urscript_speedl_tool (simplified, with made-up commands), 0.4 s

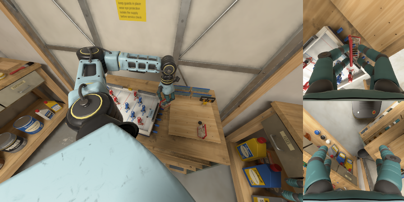R 365 313 -58, 0 100 0, -60 0 80, 112, tips 19 -66 131, 19 66 131, -19 66 131, -19 -66 131. L 82 458 393, 4 100 -2, 58 -5 -82, 16, tips 19 17 131, 19 -16 131, -19 -16 131, -19 17 131. Base. Head 53 50. Camera 602, 0 77 64, 100 0 0

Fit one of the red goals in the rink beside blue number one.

right: speedl(in_tool([0.000, 0.000, 0.000, 0.00, 0.00, 0.00]), a=5)
right: rq_move(0)
right: set_thumb([0.000, 0.000, 0.000])
right: set_index([0.000, 0.000, 0.000])
right: set_middle([0.000, 0.000, 0.000])
right: set_ring([0.000, 0.000, 0.000])
left: speedl(in_tool([-0.145, -0.082, -0.006, -0.03, 0.05, -1.12]), a=5)
left: rq_move(252)
left: set_thumb([0.000, 0.000, 0.000])
left: set_index([0.000, 0.000, 0.000])
left: set_middle([0.000, 0.000, 0.000])
left: set_ring([0.000, 0.000, 0.000])
set_base([0.000, 0.000, 0.000])
set_head([0.00, 0.00])
